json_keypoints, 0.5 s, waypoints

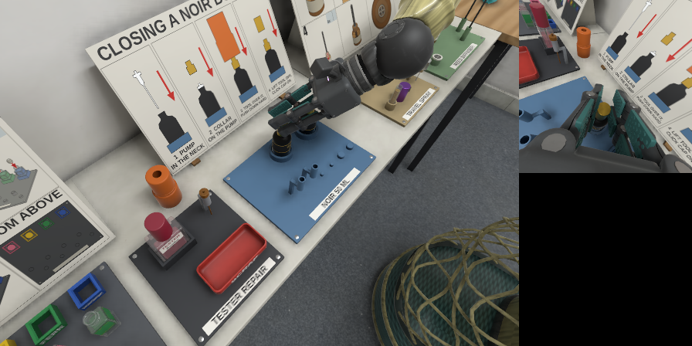R 697 218 108, 60 48 -64, 62 -79 -1, 20. Base. Camera 478 563 524, 35 -43 -83, -79 -62 -2
{"arm": {"points": [625.2, 160.6, 184.5, 685.0, 233.8, 107.9, 709.8, 202.1, 107.6]}, "base": [0.0, 0.0, 0.000]}

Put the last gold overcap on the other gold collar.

{"arm": {"points": [626.3, 160.4, 175.3, 688.8, 229.4, 98.2, 707.1, 206.0, 97.8]}}
